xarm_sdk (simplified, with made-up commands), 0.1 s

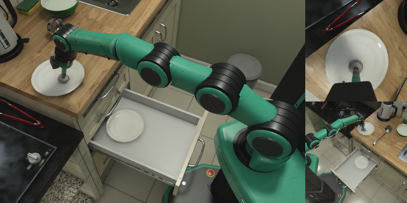R 519 -558 916, 23 -28 -93, 13 -94 32, 40. Camera 446 185 1715, -22 -54 -81, -94 35 2
arm.set_servo_cartesian([519.2, -557.8, 915.6, 161.2, -10.5, 11.6])
arm.set_gripper_position(850)

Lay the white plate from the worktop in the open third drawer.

arm.set_servo_cartesian([519.1, -558.7, 909.4, 161.3, -10.5, 11.6])
